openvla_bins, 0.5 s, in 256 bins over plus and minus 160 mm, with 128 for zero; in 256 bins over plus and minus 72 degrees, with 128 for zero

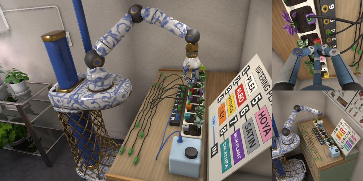R 306 -49 1084, 12 87 48, -48 -37 79, 2, tips 0 -9 146, 7 4 148, -9 4 148. Base. Camera 661, -11 -86 -50

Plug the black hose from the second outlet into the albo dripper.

128 132 130 128 128 128 0 128 128 128 128 128 128 128 128 128 128 128 128
